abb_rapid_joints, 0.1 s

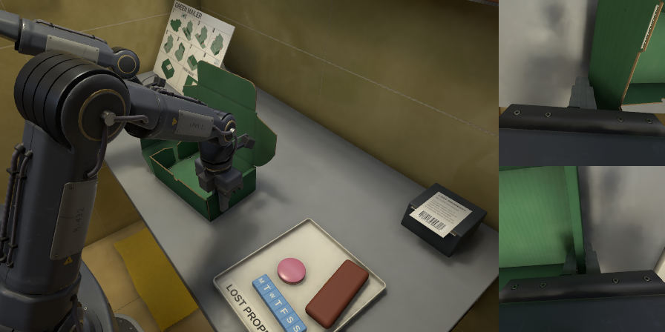R joints -32 37 -24 96 -7 54 16, 477 -124 31, 0 0 -100, -1 -100 0, 9. L joints -7 27 -2 95 -9 60 10, 476 171 68, -1 -19 -98, 0 -98 19, 0. Torso joints 414. Base. Camera 131 -570 623, 54 54 -65, 70 -71 -1
T_ROB_R: MoveAbsJ [-31.7,36.9,-24.1,95.5,-6.5,54.2,15.9], vmax, fine, tool0;
T_ROB_R: g_MoveTo 9.0;
T_ROB_L: MoveAbsJ [-6.6,26.9,-1.8,94.7,-9.5,59.9,9.6], vmax, fine, tool0;
T_ROB_L: g_MoveTo 0.0;
Set_torso [413.8];
Set_base [0.0,0.0,0.0];

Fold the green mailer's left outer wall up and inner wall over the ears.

T_ROB_R: MoveAbsJ [-31.6,37.6,-24.0,96.0,-6.5,53.3,15.9], vmax, fine, tool0;
T_ROB_R: g_MoveTo 4.3;
T_ROB_L: MoveAbsJ [1.7,26.6,2.9,95.1,2.1,58.7,-0.5], vmax, fine, tool0;
T_ROB_L: g_MoveTo 40.0;
Set_torso [412.8];
Set_base [0.0,-0.1,0.0];
